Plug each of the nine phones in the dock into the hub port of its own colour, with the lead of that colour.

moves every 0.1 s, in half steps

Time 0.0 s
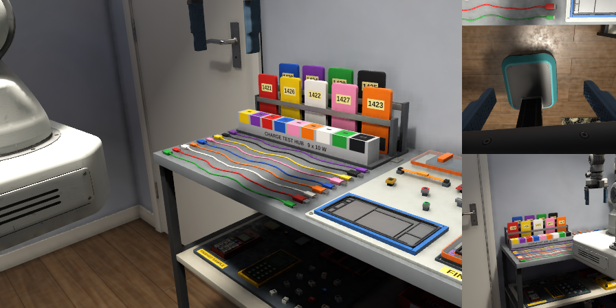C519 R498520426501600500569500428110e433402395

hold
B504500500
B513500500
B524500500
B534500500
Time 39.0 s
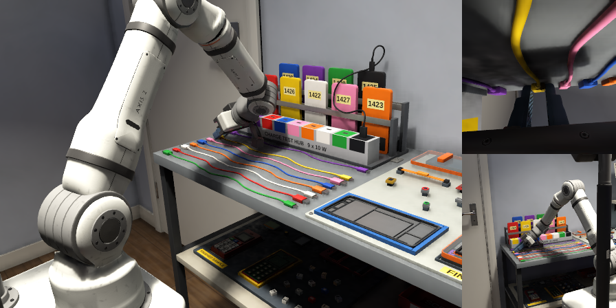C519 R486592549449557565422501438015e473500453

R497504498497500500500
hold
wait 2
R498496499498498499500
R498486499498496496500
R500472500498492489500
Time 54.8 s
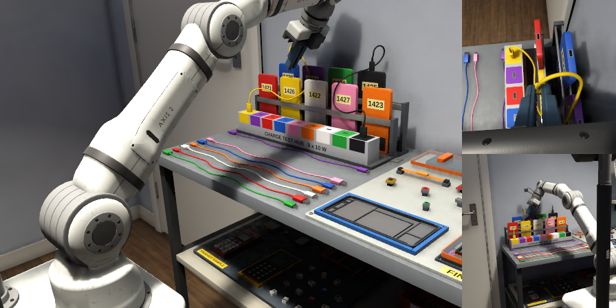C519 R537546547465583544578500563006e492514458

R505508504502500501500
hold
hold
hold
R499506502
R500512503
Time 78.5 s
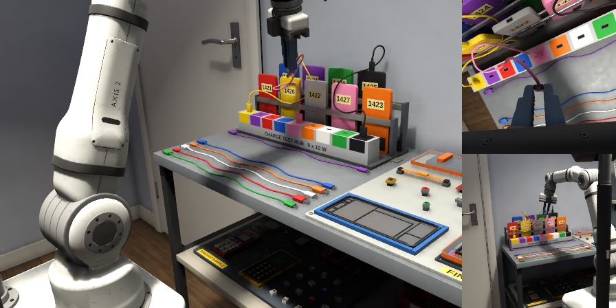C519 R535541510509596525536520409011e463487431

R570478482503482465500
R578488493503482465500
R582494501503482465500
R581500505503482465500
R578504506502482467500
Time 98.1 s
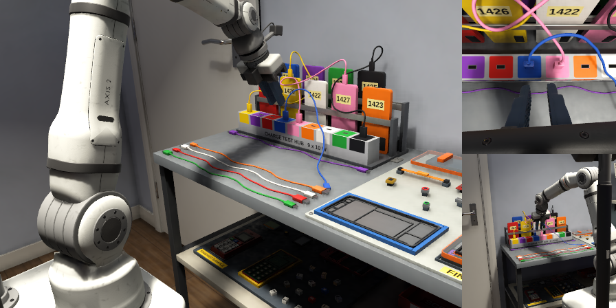C519 R526564519535590525569493428020e454485431

R512502444467486518500
R519508442467484518500
R520510443465484517500
R519510442465484517500
R517510443465486517500
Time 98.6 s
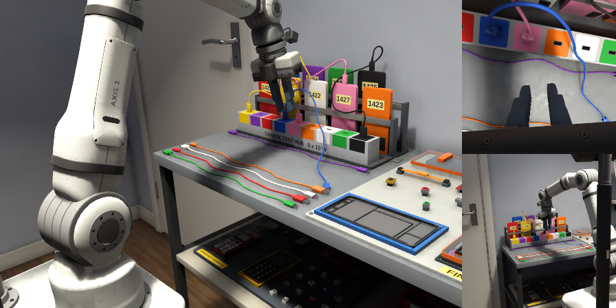C519 R530566504519598501580485442020e460487434

R519510442467486518500
R519508442465486517500
R519510442465484517500
R517514443465484517500
R517516443465484517500
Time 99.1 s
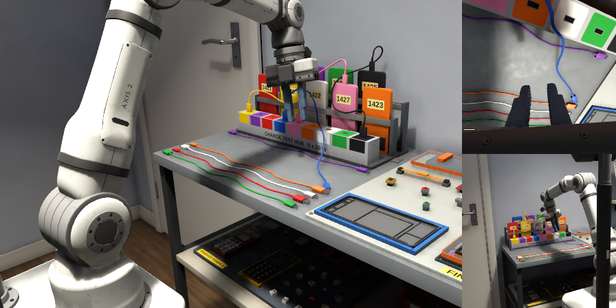C519 R535569489506596473589482458020e468491439

R515518444465486517500
R513520445467486518500
R513522445467484518500
R513522445465484517500
R512522444465484517500
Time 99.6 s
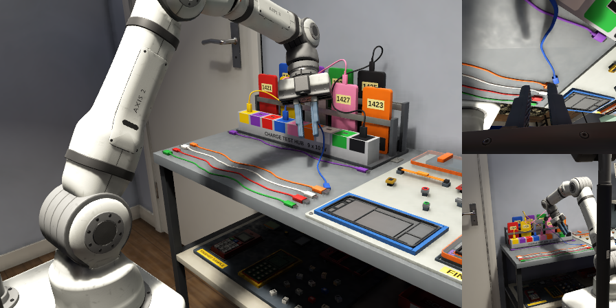C519 R538575475498584446596487476020e476496444

R515522444466484515500
R513522445466484515500
R513524450465486517500
R512528457468486516500
R513534472472488514500
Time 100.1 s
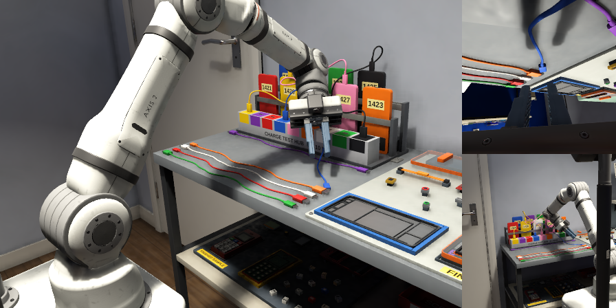C519 R542581462496565424600496492020e483502449

R511534488477490511500
R509526502485492506500
R505514504492496504500
R500504500
R501502498
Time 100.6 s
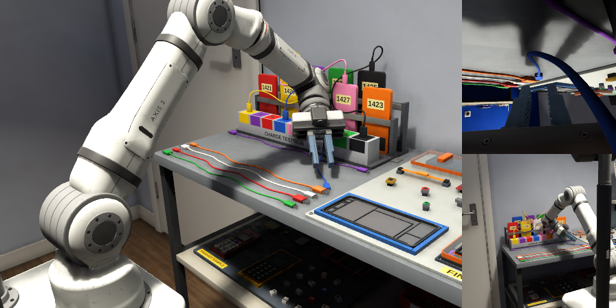C519 R543586462496557418600500496020e487508454

hold
R500500500
R500502497
R497504488
R496508475500502500500
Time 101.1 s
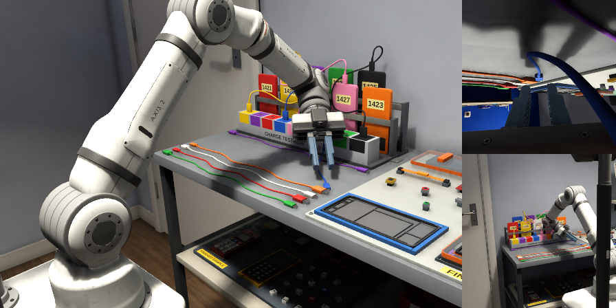C519 R543587461496557418600500496020e487508453

R495512459500506500500
R495516454500506500500
R496520462500504500500
R498520476500502500500
R500518487
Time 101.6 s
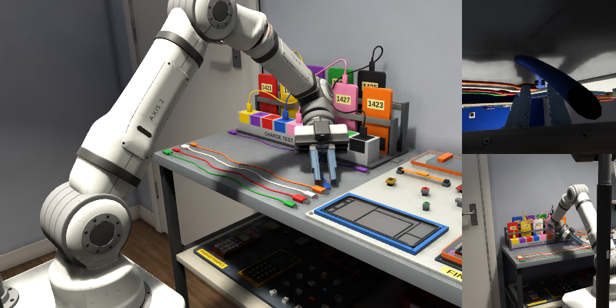C519 R542591452493557418600500492020e488506449

R499510494
hold
R500504500500500500480
hold
hold
R500502497
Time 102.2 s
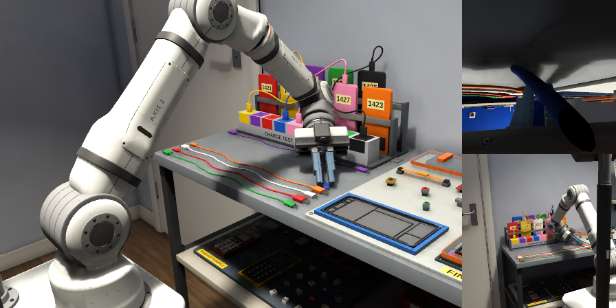C519 R542592452493557418600500492012e488506450

hold
hold
hold
hold
R499494502503502500500
R496482505506502499500
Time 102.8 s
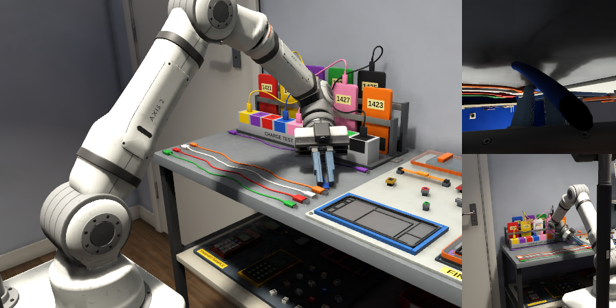C519 R542591452493558419600500491011e488506449

R493464520512504494500
R489448539517508490500
R480438560525512486500
R476434572529514484500
R474432578532514484500
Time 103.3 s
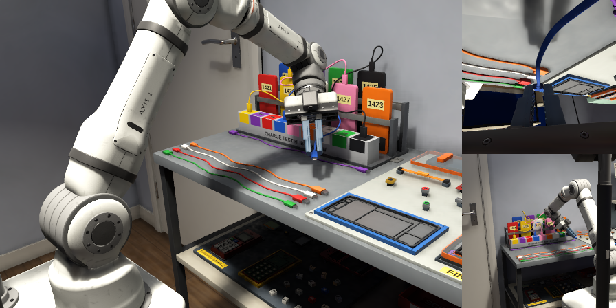C519 R538577465494573432598492482011e480499446

R476434579532514484500
R476434579532514484500
R473434580532514484500
R475436581532514484500
R477440585530514483500
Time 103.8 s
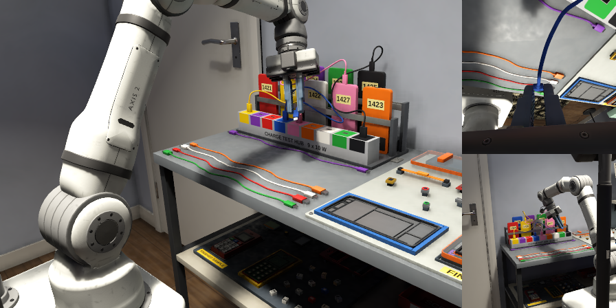C519 R531560485499589455593485467011e472494443

R478444586530514483500
R478444586532514484500
R478444586532514484500
R478444586532514484500
R479446589532514484500
